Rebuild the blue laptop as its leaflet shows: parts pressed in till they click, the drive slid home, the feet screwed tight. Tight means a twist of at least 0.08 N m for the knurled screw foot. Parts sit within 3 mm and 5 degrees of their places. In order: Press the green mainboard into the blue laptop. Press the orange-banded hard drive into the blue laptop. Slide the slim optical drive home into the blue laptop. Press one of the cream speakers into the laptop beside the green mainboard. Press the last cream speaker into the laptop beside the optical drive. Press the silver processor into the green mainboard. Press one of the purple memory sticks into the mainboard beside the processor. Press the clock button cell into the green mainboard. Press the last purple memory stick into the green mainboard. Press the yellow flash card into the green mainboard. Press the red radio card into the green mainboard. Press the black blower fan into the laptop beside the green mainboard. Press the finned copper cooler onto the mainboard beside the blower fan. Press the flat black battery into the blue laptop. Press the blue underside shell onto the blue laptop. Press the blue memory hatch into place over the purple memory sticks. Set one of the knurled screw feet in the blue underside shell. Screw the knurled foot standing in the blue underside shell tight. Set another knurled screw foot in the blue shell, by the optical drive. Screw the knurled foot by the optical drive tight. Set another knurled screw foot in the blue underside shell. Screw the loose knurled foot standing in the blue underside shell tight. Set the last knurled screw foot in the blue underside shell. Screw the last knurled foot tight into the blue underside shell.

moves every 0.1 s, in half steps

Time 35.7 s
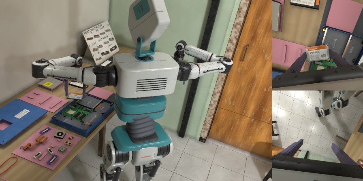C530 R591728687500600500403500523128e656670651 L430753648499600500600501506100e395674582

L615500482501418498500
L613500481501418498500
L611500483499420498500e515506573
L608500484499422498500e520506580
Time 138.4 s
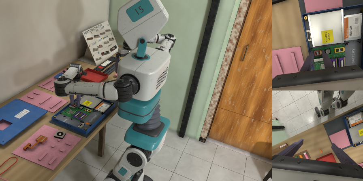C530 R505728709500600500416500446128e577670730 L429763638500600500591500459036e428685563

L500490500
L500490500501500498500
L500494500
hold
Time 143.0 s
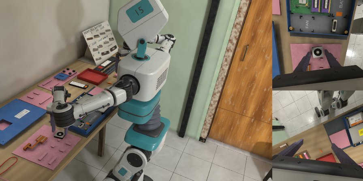C530 R505728709500600500416500446128e576671730 L421763567500600499598500479064e443679497

L501522498
L500516500
L500508500
L500504500
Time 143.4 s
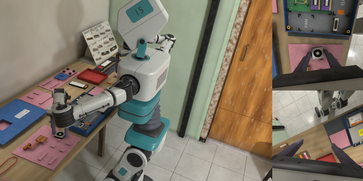C530 R505728709500600500416500446128e576671730 L421766566500600499598500479064e443680497

hold
hold
L500500500500500500477
hold
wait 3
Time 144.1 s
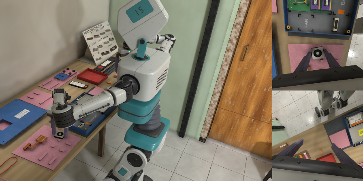C530 R505728709500600500416500446128e576671730 L421766566500600499598500479052e443680497

hold
L500498500
L500486500
L499470502
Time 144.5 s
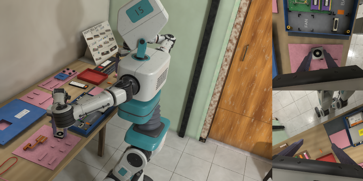C530 R505728709500600500416500446128e576671730 L421765566500600499598500479051e443680497

L501452504
L500440515501502498500e495478503
L501452548501510498500e472484534
L500470583501516498500e451492565
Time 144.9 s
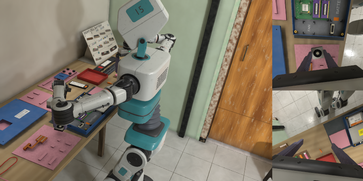C530 R505728709500600500416500446128e576670730 L421754571500600500597500476051e441676500

L500488598500518500500
L501496596500520500500
L502504585502518501500
L501510571502514499500
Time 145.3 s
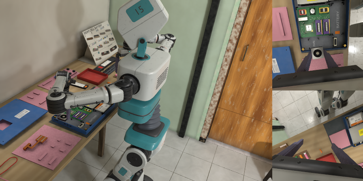C530 R505728709500600500416500446128e576670730 L422753592501600500593499463051e431678518

L501520550502510501500
L500528531502506501500
L501528513
L499520502
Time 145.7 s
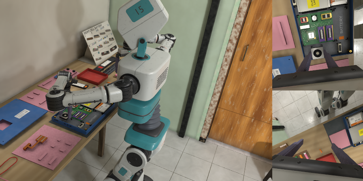C530 R505728709500600500416500446128e576670730 L422758599501600500591499458051e428680525

L500510500
L500504500
hold
hold
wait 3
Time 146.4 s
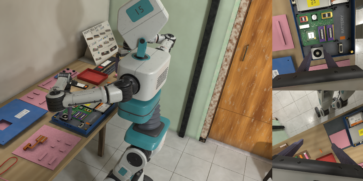C530 R505728709500600500416500446128e577670730 L422760599501600501591499458051e429681525

L500504500499500502500
L498510499
L500514500499500502500
L500514500
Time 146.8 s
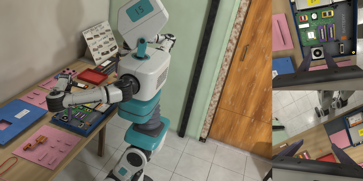C530 R505728709500600500416500446128e577670730 L422762599500600500591500458051e429682525

L500514500
L500512500
L500508500
L500510500
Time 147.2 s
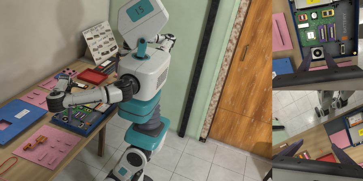C530 R505728709500600500416500446128e577670730 L422763599500600500591500458051e429683526

hold
L498512499
hold
L500514500
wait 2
L498502499
hold
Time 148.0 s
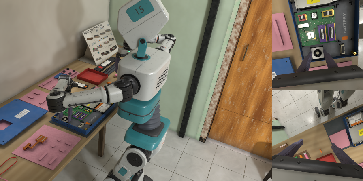C530 R505728709500600500416500446128e577670730 L422763599500600500591500458051e429683526

hold
hold
L500500500
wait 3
L500500500500500500514
L500500500500500500507
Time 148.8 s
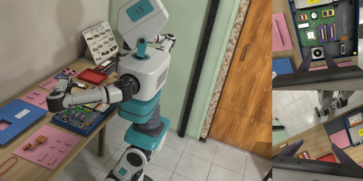C530 R505728709500600500416500446128e577670730 L422763599500600500591500458051e429683526

hold
hold
L500498500
L500490500
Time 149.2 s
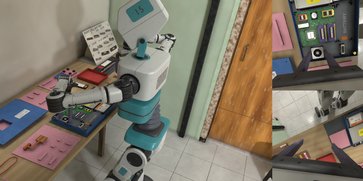C530 R505728709500600500416500446128e577670730 L422763599500600500591500458058e429683526

L499478498
L495458488
L488444470
L472456436500498500500
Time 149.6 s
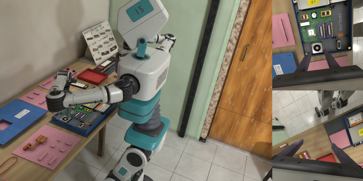C530 R505728709500600500416500446128e577670730 L419754595499600500591501458058e429679522

L458476410501496498500
L452492394
L451498391501496498500
L454500394
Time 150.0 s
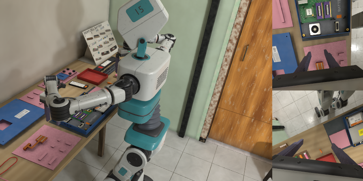C530 R505728709500600500416500446128e577670730 L409752572501600501592500461058e438677504

L459502402498498499500
L461504415498498499500
L468510429
L477520448500498500500
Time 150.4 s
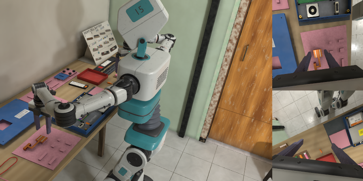C530 R505728709500600500416500446128e577670730 L401753554501600501592499462058e445676495

L486528467
L494528484
L497522495
L500512500
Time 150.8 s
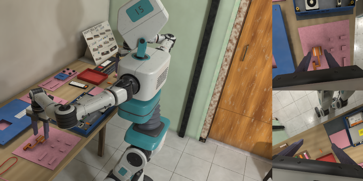C530 R505728709500600500416500446128e577670730 L400759551502600501593499462058e446677493

hold
hold
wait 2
L498506501499498502500
L498512501497498503500
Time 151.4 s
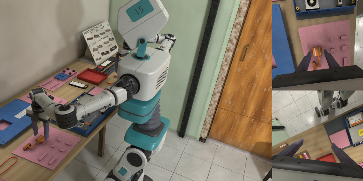C530 R505728709500600500416500446128e577670730 L400759551501600501593500463058e446678493

L500516500
L500518500e498496501
L500518500
L500512500
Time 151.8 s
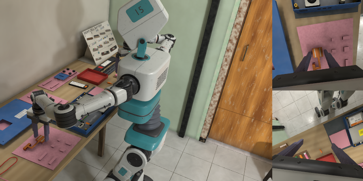C530 R505728709500600500416500446128e576671730 L400763551500600500593500463058e445678494

L500508500
L500504500500498500476
L500502500
hold
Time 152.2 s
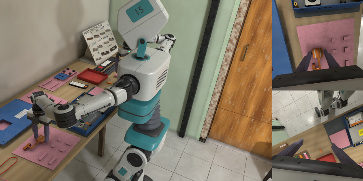C530 R505728709500600500416500446128e576671730 L400764551500600500593500464058e445678494

hold
hold
hold
L500498500
L500484500
